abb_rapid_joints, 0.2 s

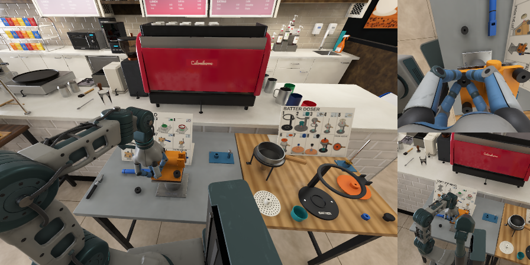R joints 19 101 0 109 0 71 32, 61 -329 195, 0 0 -100, -88 -48 0, 21, tips 0 -19 157, 20 0 157, 0 21 157, -20 0 157. Torso joints 561. Base. Head -98 39. Camera -71 78 723, -10 -77 -64, -99 13 0
MoveAbsJ [18.8,100.9,-0.3,109.1,-0.3,71.3,32.0], vmax, fine, tool0;
g_MoveTo 20.7;
Set_thumb [0.0,-18.9,156.6];
Set_index [19.6,0.0,156.9];
Set_middle [0.0,20.8,156.8];
Set_ring [-20.2,0.0,156.7];
Set_torso [560.6];
Set_base [0.0,0.0,0.0];
Set_head [-97.6,39.5];

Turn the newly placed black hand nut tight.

MoveAbsJ [20.3,99.7,-1.3,109.7,-0.1,71.6,57.7], vmax, fine, tool0;
g_MoveTo 6.2;
Set_thumb [0.0,7.0,140.0];
Set_index [-19.2,0.0,128.1];
Set_middle [0.0,-17.9,128.1];
Set_ring [18.3,0.0,129.0];
Set_base [-0.1,0.0,0.0];
